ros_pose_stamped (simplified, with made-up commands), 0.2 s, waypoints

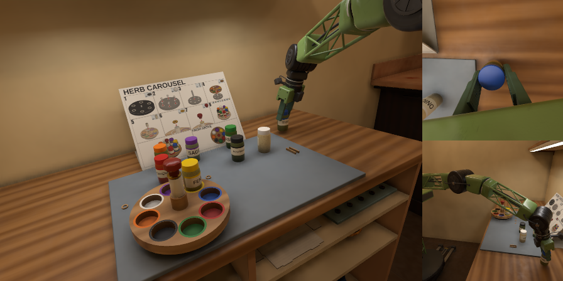R 1193 -368 66, 29 8 -96, 26 -97 0, 43. Base. Camera 512 258 372, 84 -37 -39, -44 -89 -11
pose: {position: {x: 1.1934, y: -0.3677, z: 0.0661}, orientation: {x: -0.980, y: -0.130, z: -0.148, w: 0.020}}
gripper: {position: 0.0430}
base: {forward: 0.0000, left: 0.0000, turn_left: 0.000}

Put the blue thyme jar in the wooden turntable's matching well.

pose: {position: {x: 1.1900, y: -0.3606, z: 0.1121}, orientation: {x: -0.977, y: -0.152, z: -0.148, w: 0.023}}
gripper: {position: 0.0372}
base: {forward: 0.0000, left: 0.0002, turn_left: 0.000}
